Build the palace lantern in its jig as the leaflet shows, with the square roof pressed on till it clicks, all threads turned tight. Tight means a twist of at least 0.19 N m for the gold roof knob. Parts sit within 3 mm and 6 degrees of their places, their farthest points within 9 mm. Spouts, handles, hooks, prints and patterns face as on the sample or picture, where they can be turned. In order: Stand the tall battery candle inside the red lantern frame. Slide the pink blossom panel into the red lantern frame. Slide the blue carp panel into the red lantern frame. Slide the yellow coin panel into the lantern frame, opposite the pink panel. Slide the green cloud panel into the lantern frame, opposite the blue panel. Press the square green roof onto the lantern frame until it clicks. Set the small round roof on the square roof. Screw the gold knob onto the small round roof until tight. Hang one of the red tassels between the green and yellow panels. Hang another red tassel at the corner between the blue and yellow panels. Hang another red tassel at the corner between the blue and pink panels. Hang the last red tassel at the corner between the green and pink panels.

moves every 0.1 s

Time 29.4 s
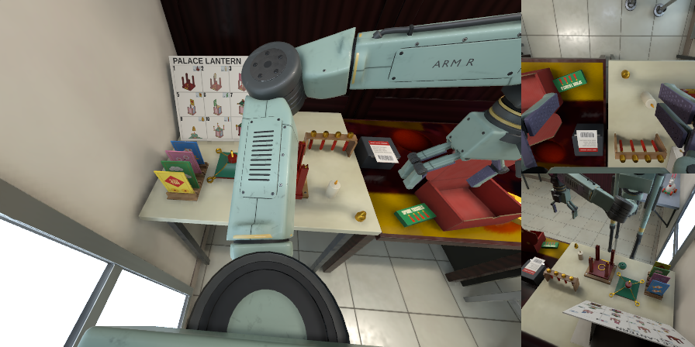C552 R592580307500600500400500506120e507541328

hold
B502497500
B508489499
B516479498
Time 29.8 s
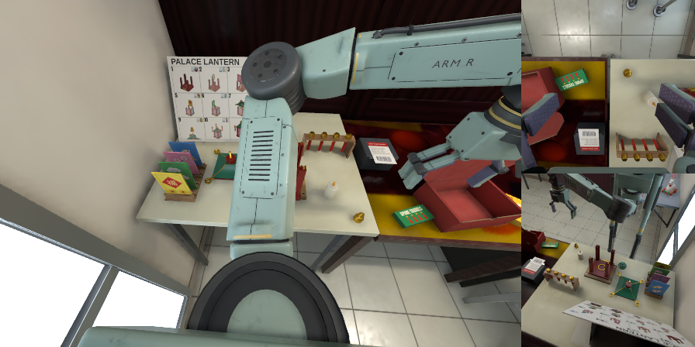C552 R592580307500600500400500506120e507541328

B521472497
B521471497
B518476498
B511485499
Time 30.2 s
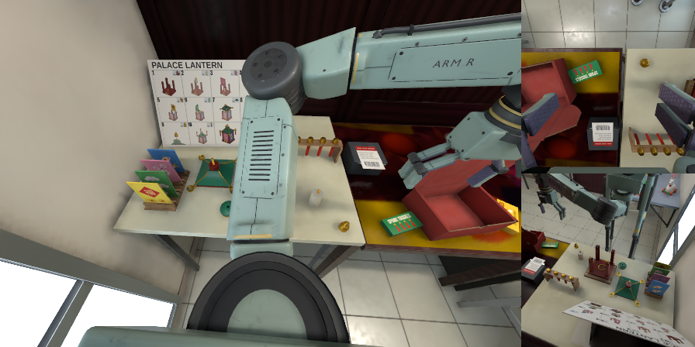C552 R592580307500600500400500506120e506541328

hold
hold
hold
hold
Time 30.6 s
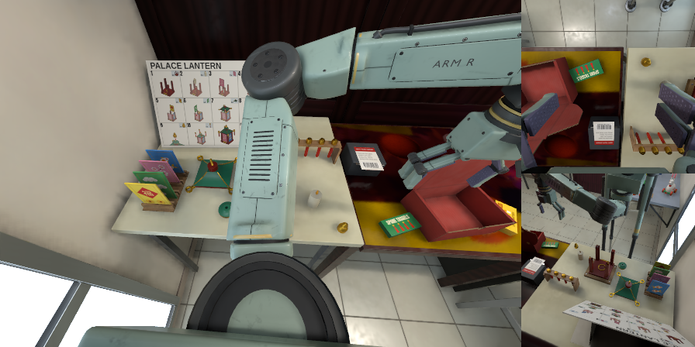C552 R592580307500600500400500506120e508541329

hold
hold
R497494501500499500460
R493490503500497500460
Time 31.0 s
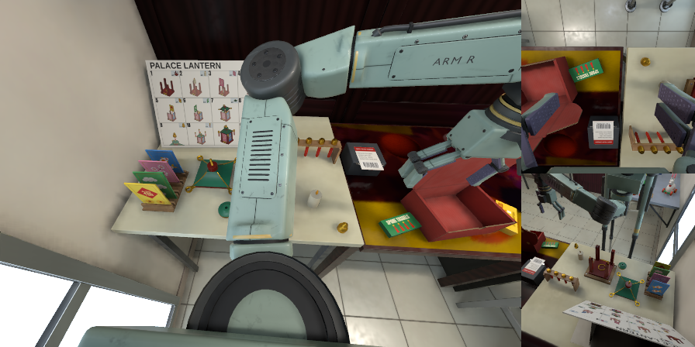C552 R591579307500600500400500504117e507540328

R482491508500492500460
R470497513500488500460
R461506517500485500460
R457513518500483500461e452505497
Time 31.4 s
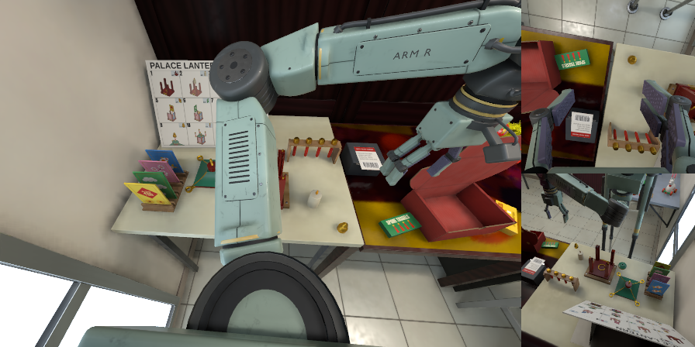C552 R578579312500600500401500486083e495540328

R457517518500482500500
R457519518500482501500
R458521518499482501500
R459523518500482501500
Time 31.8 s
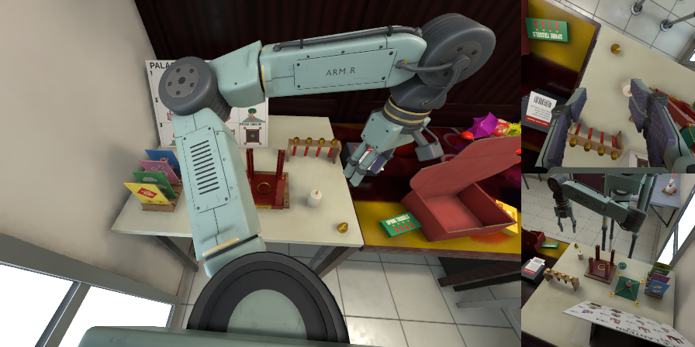C552 R560587320500600500408500460058e474545325

R461526517500482500500
R464529515500482500500e461513486
R470533513500483501500e468512487
R478533509500486501500e478512491
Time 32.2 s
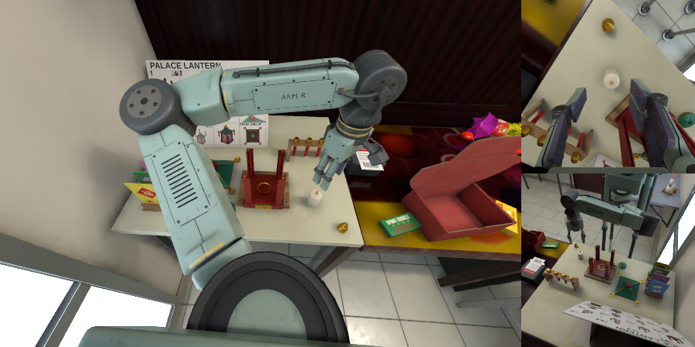C552 R546600326500600500421500438058e458551319

R487527506500490500500e486512495
R495517503500495500500e494506498
R499508500
hold
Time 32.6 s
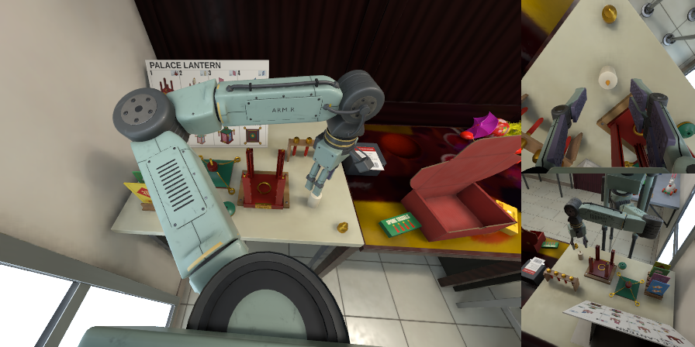C552 R543607327500600500426500433058e454554318

R500500500
R500500500500499500500
hold
R500500500500500500500
R500501500
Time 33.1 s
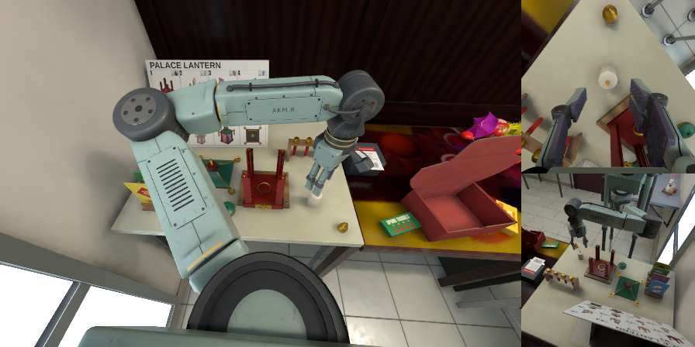C552 R543607327500600500426500432058e454554318

R500506500
R500513500
R500521500
R501526500
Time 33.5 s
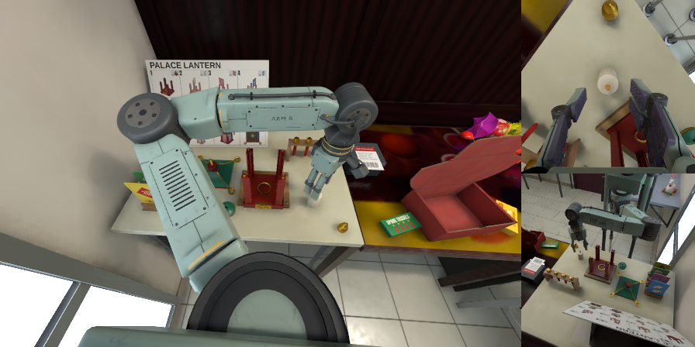C552 R543614327500600500426500432058e453557319

R501528500
R500527500
R499522500
R500514500500500500462
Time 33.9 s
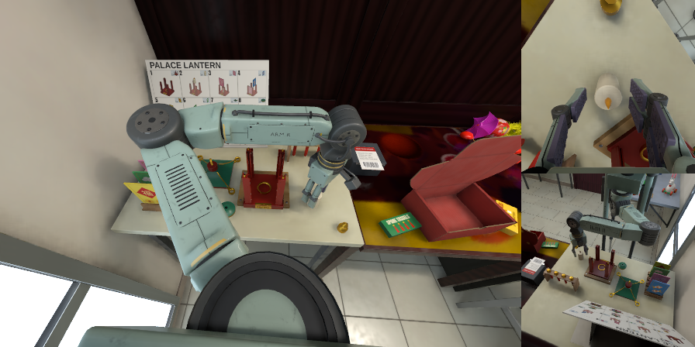C552 R543624327500600500426500432058e453562320

R500507500
R500504500
hold
hold
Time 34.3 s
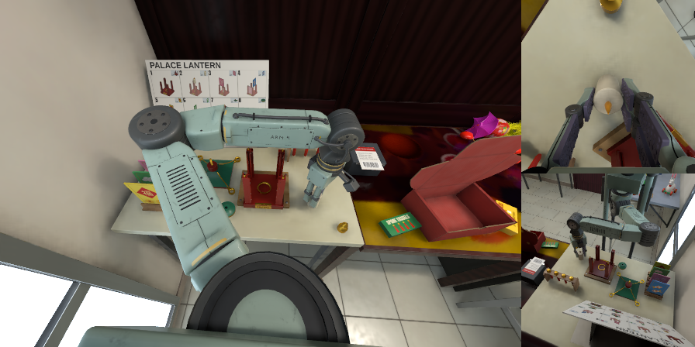C552 R543625327500600500426500432034e453564320

hold
hold
R500492500500501500500
R500483500500503500500e499490498
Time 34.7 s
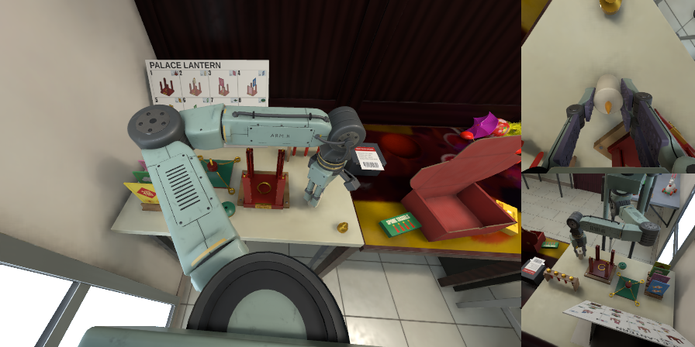C552 R543623327500600500425500433033e453563320

R498470501500507500500e497483495
R496458501500512500500e497483494
R493451502500516500500e495485493
R489451503500517500500
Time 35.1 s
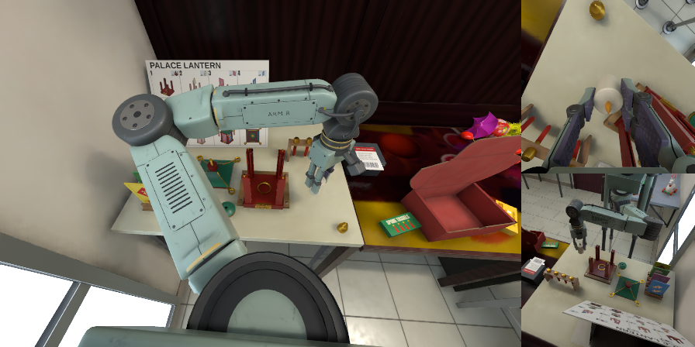C552 R541605328501600500414501448033e452557318

R483452505500517500500
R476455507500517501500e486482483
R469460509500518501500e481480477
R464466510500518501500e478488476
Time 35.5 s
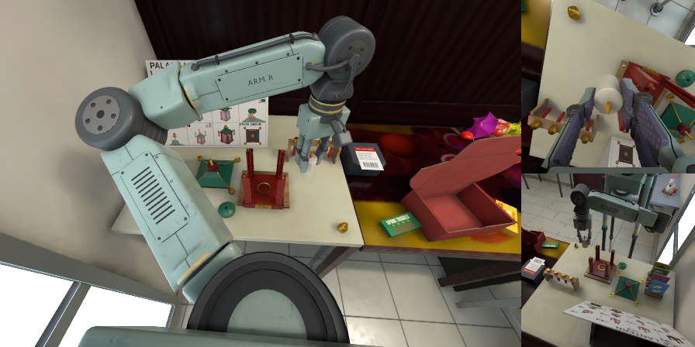C552 R530587331500600501404501472033e446550311

R458473512499517500500e476490472
R455480513499517500500e475488467
R455487513500516501500e476492468
R460494511501515501500e480497473
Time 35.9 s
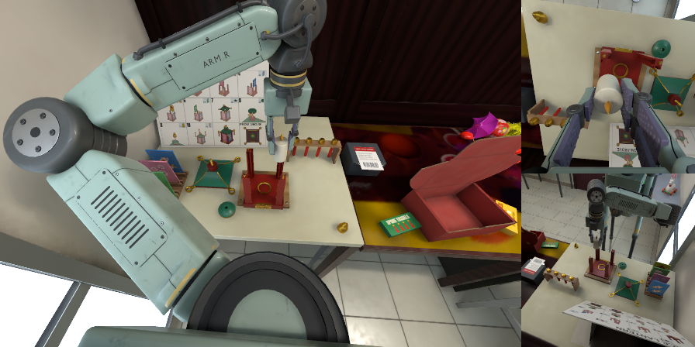C552 R511579336501600500400501496033e436547298

R471505509500511501500e485497478
R481516506500508501500e489503486
R491527503e491512494
R498532501e493515499
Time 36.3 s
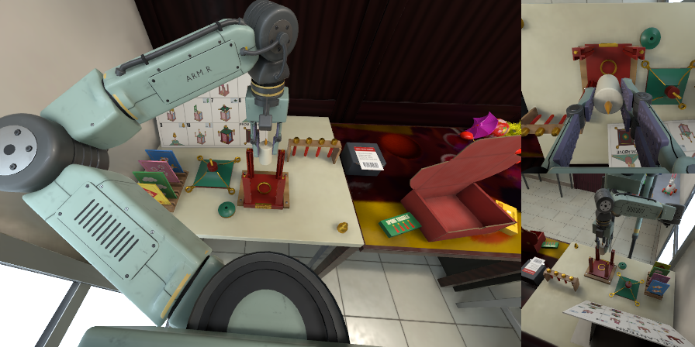C552 R504587338500600500400500506033e431548291

R500528500
R500518500
R500508500
hold
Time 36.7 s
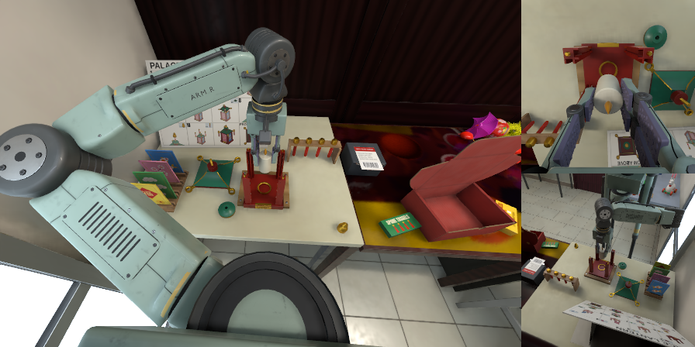C552 R504594338500600500400500506033e429553291

R501500499
hold
R500501500
R499507500
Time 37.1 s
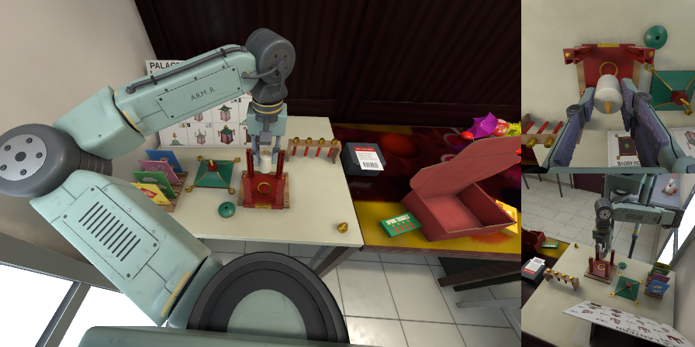C552 R504595338500600500400500506033e429553291

R499516500500500499500
R500529500
R500539500
R500538500e496517500
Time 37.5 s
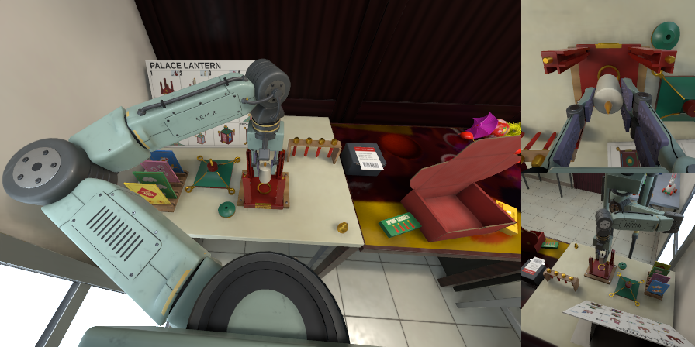C552 R504608337501600500400501506033e427559292

R500532500e497514500
R499524500e498511500
R500516500e499507500
R500511500
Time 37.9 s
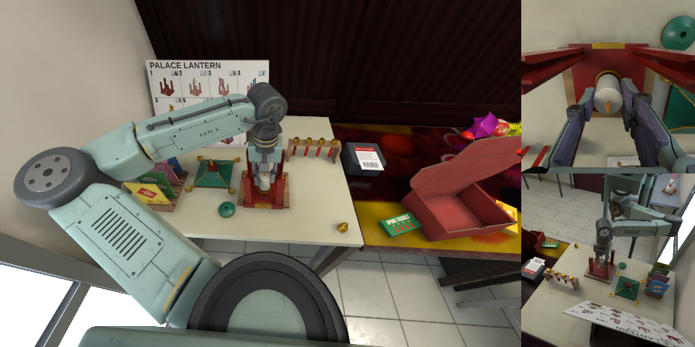C552 R504617338500600500400500506033e426564292

R500509500
R500505500
R500502500
hold
hold
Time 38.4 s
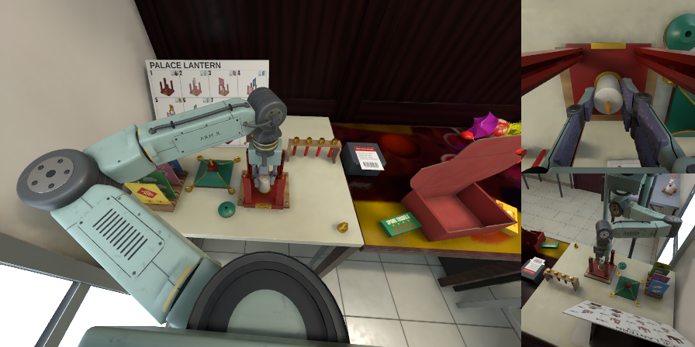C552 R504619338500600500400500506033e426565292

R500500500500500500515
hold
hold
hold
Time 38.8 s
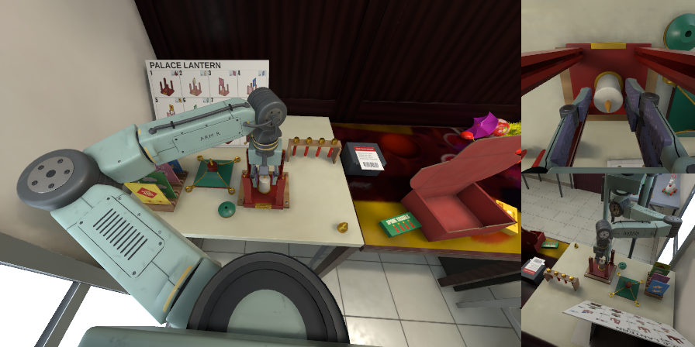C552 R504619338500600500400500506048e426565292

hold
hold
R500495500
R500486500
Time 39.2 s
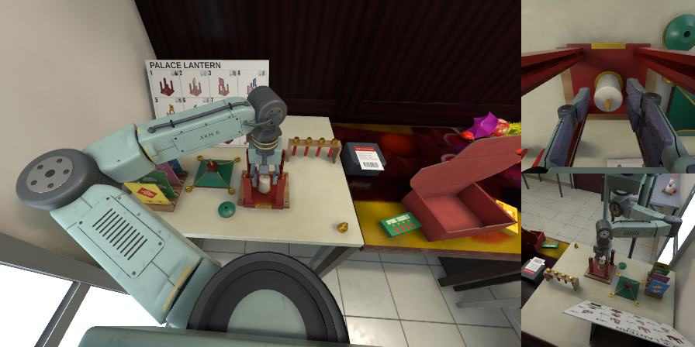C552 R504618337500600500400500506048e426565292

R500472500
R500458500e504478499
R500451500e506474499
R500455500e506477499
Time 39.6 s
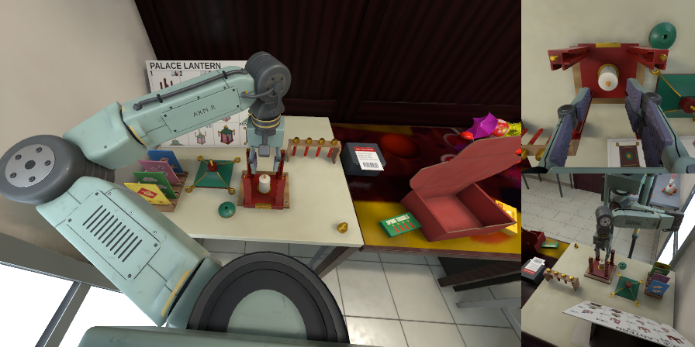C552 R504600338501600501400500506048e428557291

R496462500499502500469e504484498
R489471501499507500500e499487492
R479481502500512500500e495487483
R471487503500516500500e490495479
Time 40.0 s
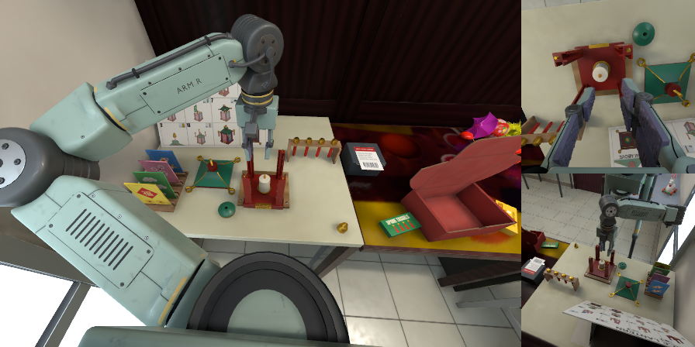C552 R498589338501600500402501518031e427551287

R465491502500519500500e489499477
R463495503500520500500e489498475
R462497503500520501500e490495473
R463498503500520501500e492495475
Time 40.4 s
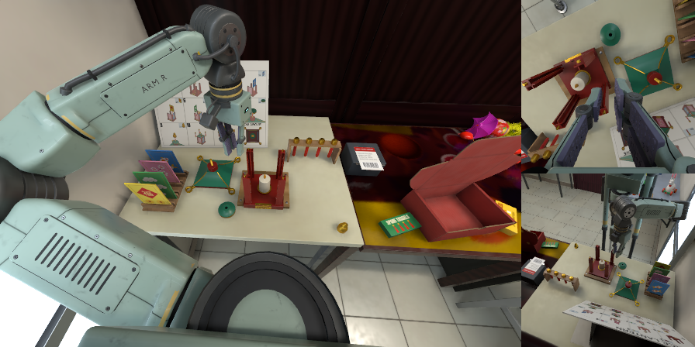C552 R482587339500600500411500546017e423550277

R463499503500520500500e492502479
R463500503500519500500e493501480
R463501503500519501500e494500480
R464501503500519501500e497494480
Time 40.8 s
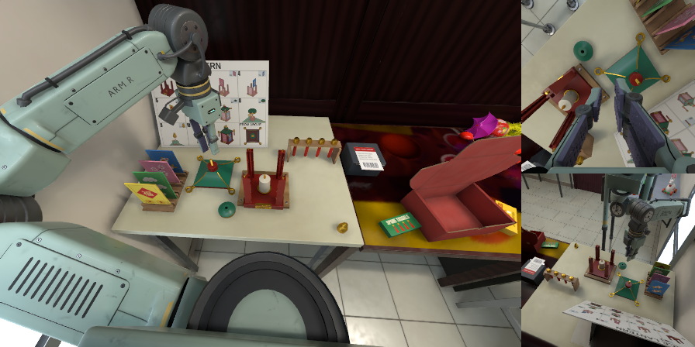C552 R466587340501600500428501569017e420550268

R464501503500520501500e497495481
R462501503501520500500e496503486
R463502503501520500500e496505488
R463503503500520501500e498499487
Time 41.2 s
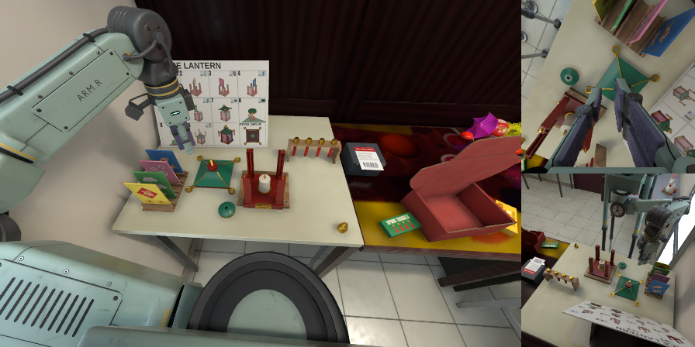C552 R450588341501600500451500587017e418551261

R465503503500520501500e498501490
R464504503500520500500e497505491
R463506503500520500500e499499491
R463507503500519501500e500497493
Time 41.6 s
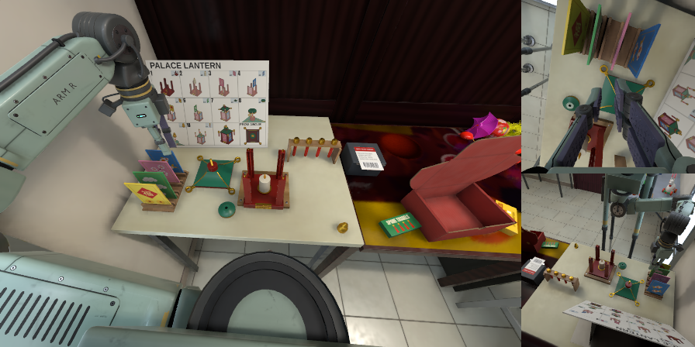C552 R435590342501600499478501598017e418551257

R465509503501519501500e498505497
R467513503501519500500e496513498
R473515503500516500500
R483515502500511501500
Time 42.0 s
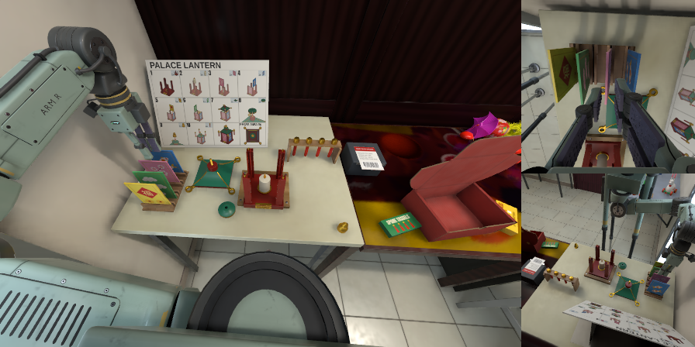C552 R422595343501600500503500600017e416555256

R493511501501505501500
R498505500
hold
hold
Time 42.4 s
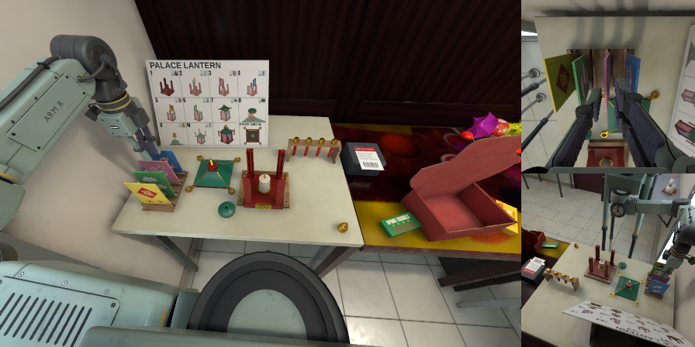C552 R421597343500600500505500600017e416557255

R499504498503500500500
R498510496506499500500
R498518497
R500523500e497512493
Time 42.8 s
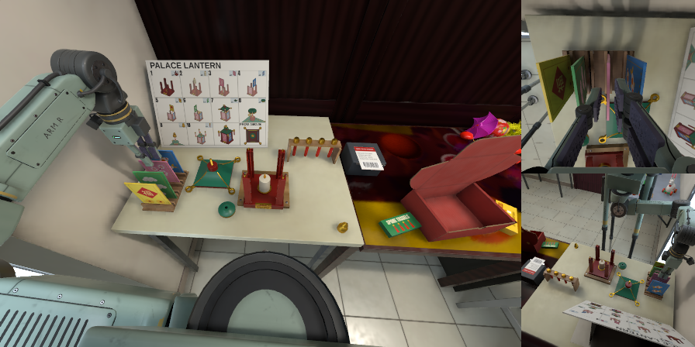C552 R420603342500600506504494600017e415561251

R500522502e498509497
R500515501500500500483e499505499
R500508500
R500503500
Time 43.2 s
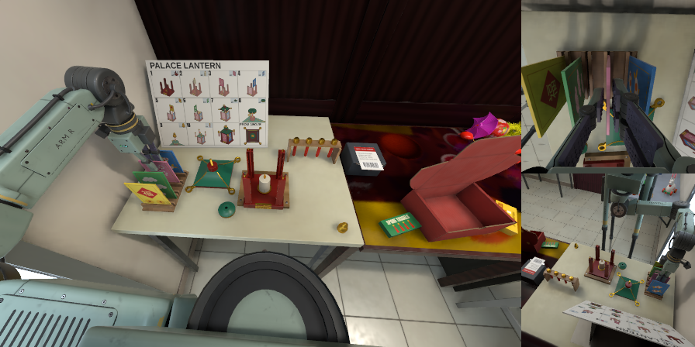C552 R420609343500600506505494600007e414563250

R500501501
hold
hold
hold
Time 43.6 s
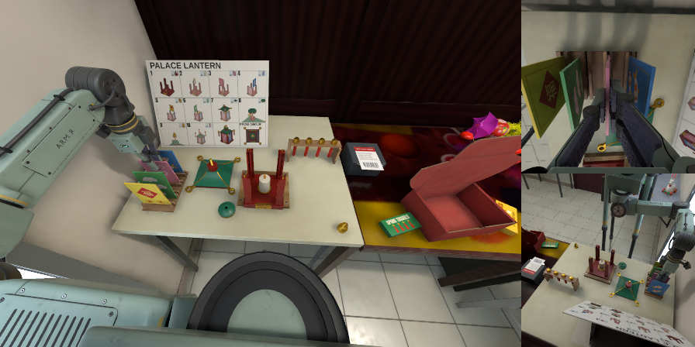C552 R420609343500600506505494600004e414564251

R500492499
R501483499
R504472498
R509466497e504482501
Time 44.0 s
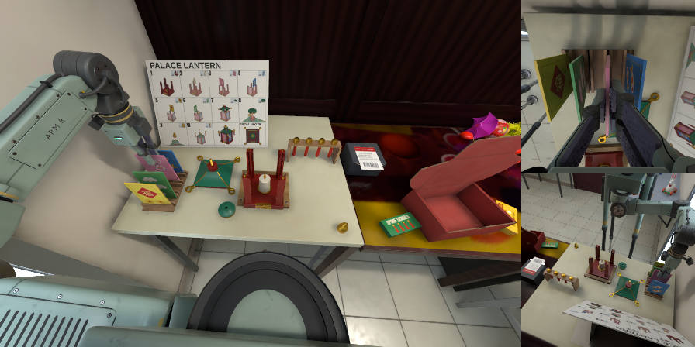C552 R421600342500600506504494600003e415561251

R521463494499500499500e505479501
R533464492499500498500e505480502
R541467491e505481501
R544472490499500498500e506481503
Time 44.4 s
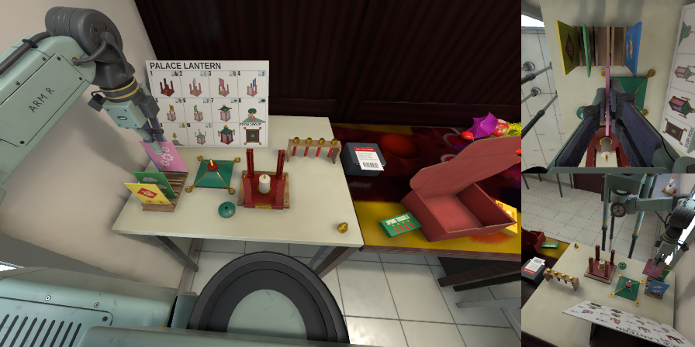C552 R436585339501600506504494600003e417552251

R546476489498500498500e507481505
R547477489498500498500e507483506
R548478489498500498500e507483508
R548480489e508483509
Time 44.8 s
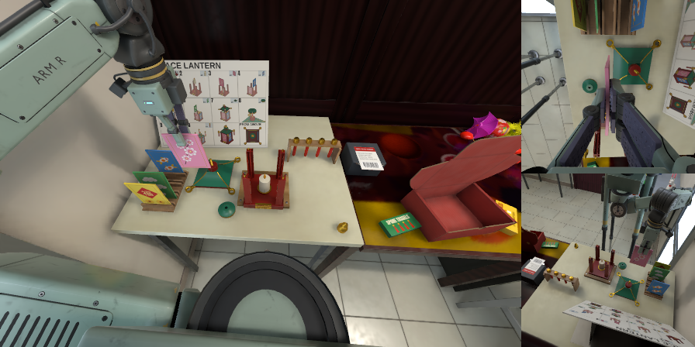C552 R456575334503600503504497600003e420544253

R549481489499500498500e507488513
R549482489499500498500e505496520
R550483489498500497500e505497524
R550485489e507496526
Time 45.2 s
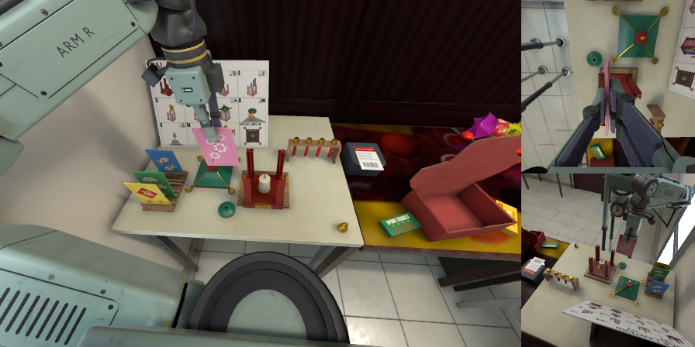C552 R477568330506600502504498600003e422540260

R551488489498500498500e509495528
R550492489e510496529
R545500490499500498500e509500528
R537507492499500498500e506504523
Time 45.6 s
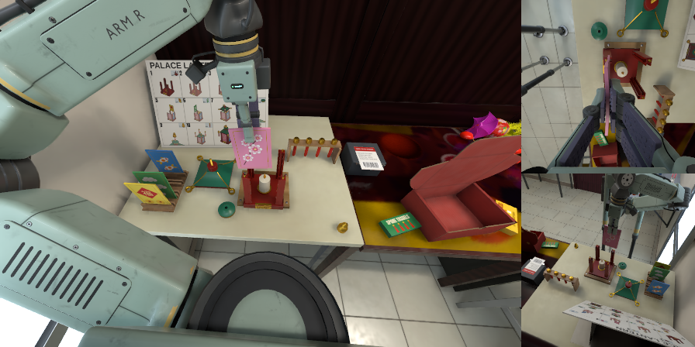C552 R497565326507600500504499600003e426538272

R522512495499500498500
R510513498
R503509500
hold
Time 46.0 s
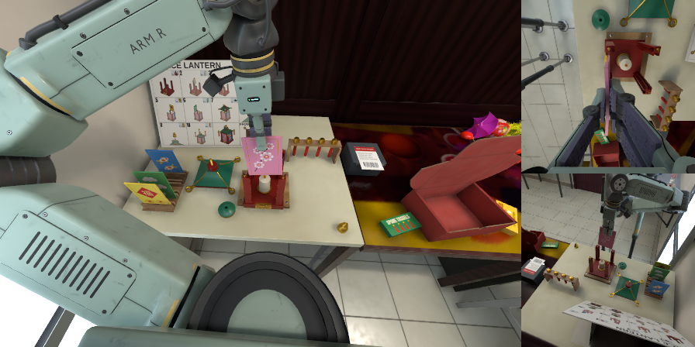C552 R502570325508600499504500600003e427540276

hold
R500500500
hold
R499503499
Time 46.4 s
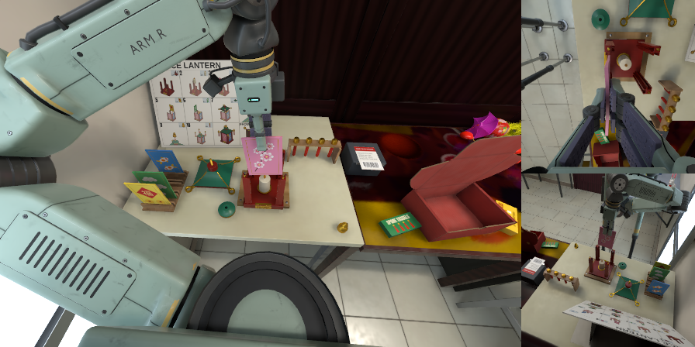C552 R502570325509600500504500600003e427540276

R498505498500501500500
R498507499
R499507500
R500505500500500501500
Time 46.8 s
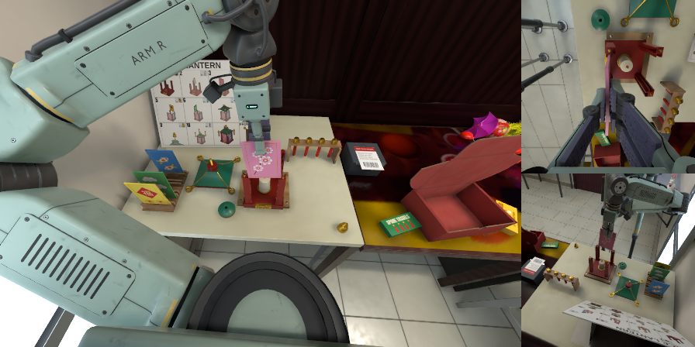C552 R501573324509600499505500600003e426542276

R500503500500500502500
R503506500501500505500
R506512500501500506500e507490505
R505522500500500505500e504495504
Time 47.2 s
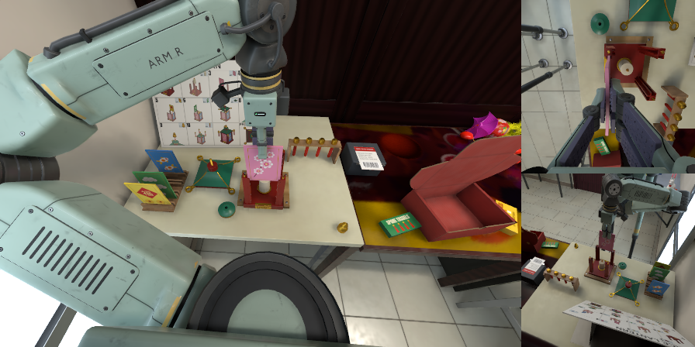C552 R502577324502600500505500600003e427540277

R503530499500500503500e498505503
R501538500e494514503
R500543500e492518502
R500541500e492517501
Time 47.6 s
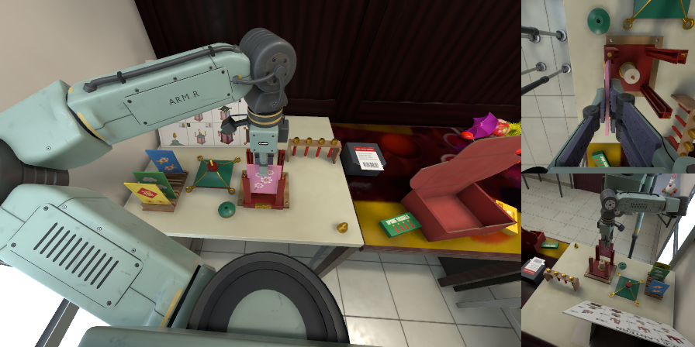C552 R503593324500600500505500600004e426544279

R500535500e495514502
R500528500e496510501
R500519500
R500510500
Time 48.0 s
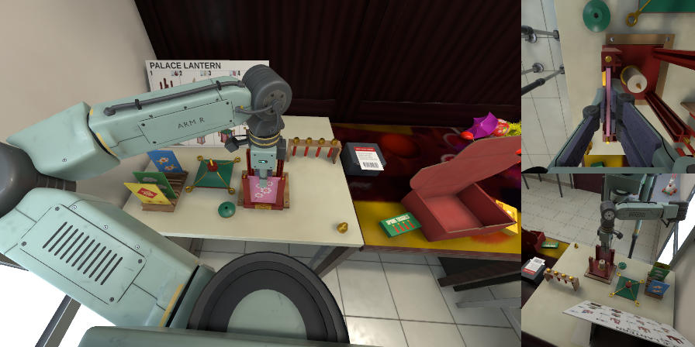C552 R503604324500600500505500600003e425549280

R500505500
R500502500
hold
R500501500
hold
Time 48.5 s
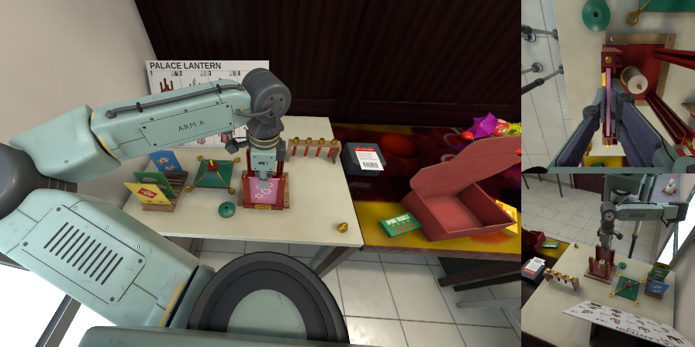C552 R503605324500600500505500600003e424550280

R500501500500500500511
hold
hold
hold
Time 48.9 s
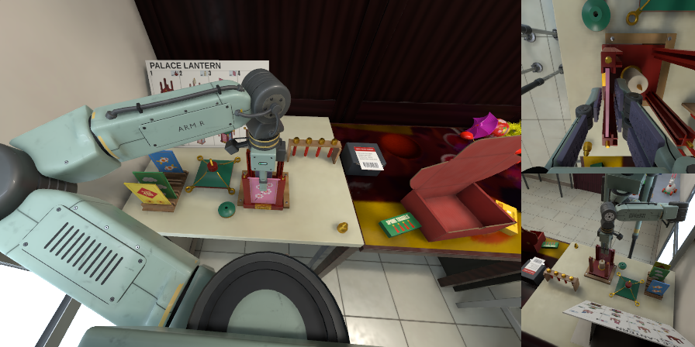C552 R503605324500600500505500600017e424550280

R500498500
R500492500
R500483500
R500473500
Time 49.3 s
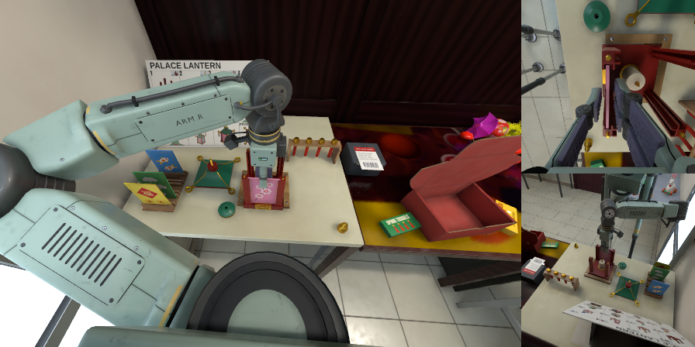C552 R503600324500600500505500600017e425549280

R497468501e503487495
R487471505e499491490
R474479509e494500485
R462486514500500500500e490508482
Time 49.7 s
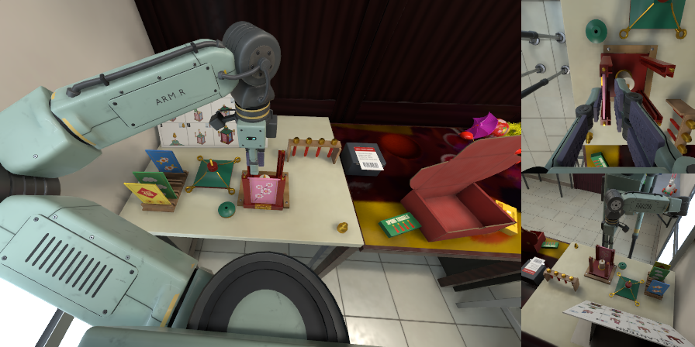C552 R495589327500600500505499600017e424546276

R453490518e488513480
R450495519501500500500e489514481
R449498519e492504477
R449500519e496495477
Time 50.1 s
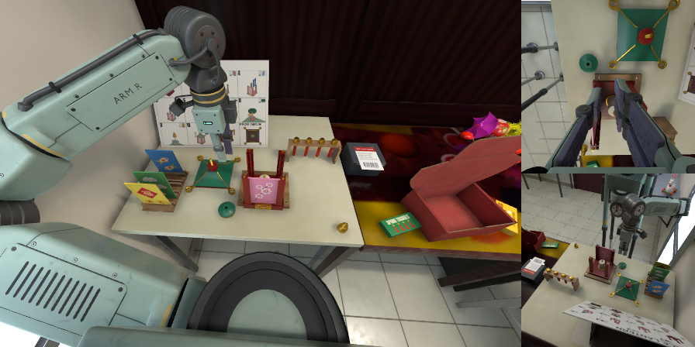C552 R474586335501600501505499600017e420550267

R448501519501500501500e496499482
R449502519e495507490
R449503520501499501500e496507493
R450505519e500495491
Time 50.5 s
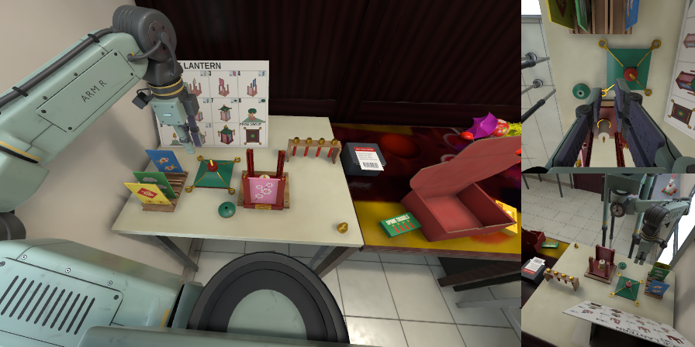C552 R452587342501600502504498600017e418551261

R450505519501500501500e501493494
R449506519502500501500e500500500
R449509519e498508504
R453514518e498512507
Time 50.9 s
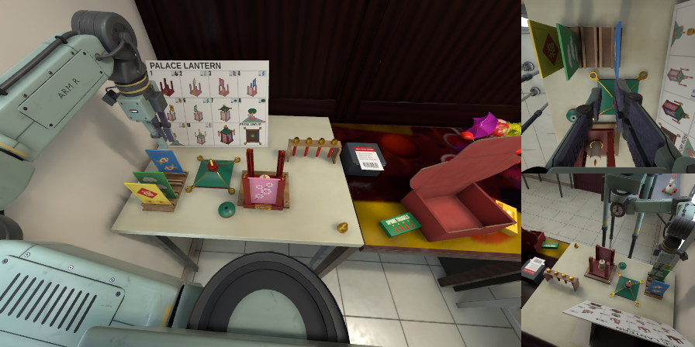C552 R430590350501600503504497600017e418551261

R460517516501500501500e498512508
R475517511e498510504
R488514506
R496509503
